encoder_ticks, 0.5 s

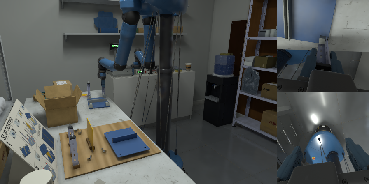R joints 52 -9 121 0 -112 0, 260 -442 187, 0 0 -100, -78 -62 0, 94. L joints -36 20 76 0 -95 70, 468 -61 129, 1 0 -100, 57 -82 0, 28. Torso joints 774. Base. Camera -403 1467 573, 31 -91 -28, -95 -33 0
2635,1948,3426,2047,771,2047,94,1642,2271,2910,2043,964,2850,28,774,0,0,2048

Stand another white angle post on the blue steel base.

2635,1948,3427,2047,771,2047,94,1641,2270,2935,2043,942,2850,43,774,0,0,2048
